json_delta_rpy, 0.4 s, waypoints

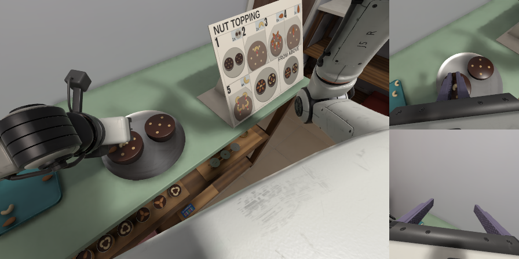R 447 -153 429, 79 61 -7, 61 -79 4, 128. L 470 26 77, 59 -20 -78, -32 -95 0, 14. Camera 137 -33 444, 54 -26 -80, -44 -90 0

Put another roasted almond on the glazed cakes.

{"right": {"position": {"x": -0.1, "y": -0.1, "z": 0.1}, "rotation": {"roll": 0.0, "pitch": 0.0, "yaw": -0.1}}, "left": {"position": {"x": 2.2, "y": -0.5, "z": -16.4}, "rotation": {"roll": -0.1, "pitch": -0.1, "yaw": 0.0}, "grip": 0.10}}
